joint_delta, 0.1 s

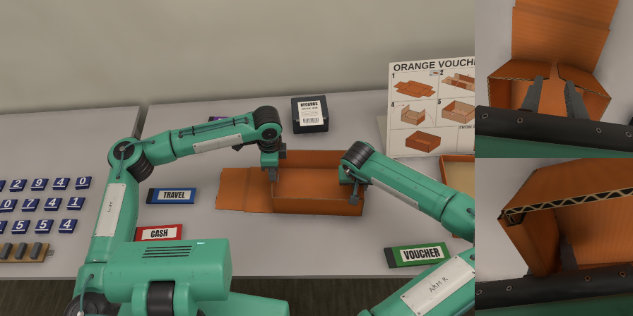R joints 108 51 -112 105 -97 74 -129, 625 -295 24, 27 -9 -96, -6 99 -11, 17. L joints 99 10 -89 81 98 -94 -13, 600 -40 93, 0 0 -100, 99 11 0, 33. Torso joints 452. Base. Camera -134 -228 1070, 60 24 -76, 21 -97 -14

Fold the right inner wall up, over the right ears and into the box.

R485495486501470487518507 L492498496495499504496502 T497 B500500500
